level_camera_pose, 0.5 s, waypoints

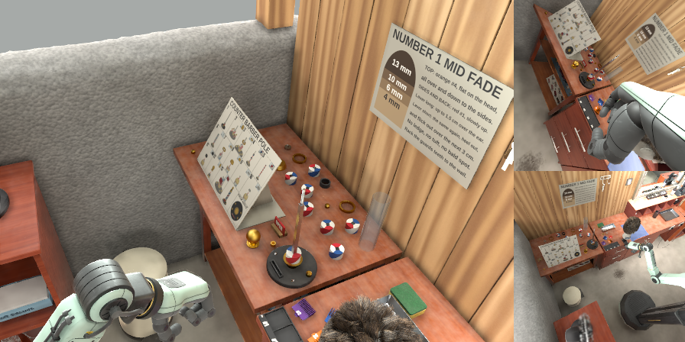R -99 763 437, 17 98 -13, 61 0 79, 14, tips 22 33 129, 23 80 131, 8 53 90, -13 48 80. Base. Camera 1836, 3 64 77, 100 -5 0
R475691359517598487561500579014t500500500i500500500m500500500r500500500 B500500500

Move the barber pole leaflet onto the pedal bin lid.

R475691360516598487561500579015t500499500i501500500m500500499 B500500603
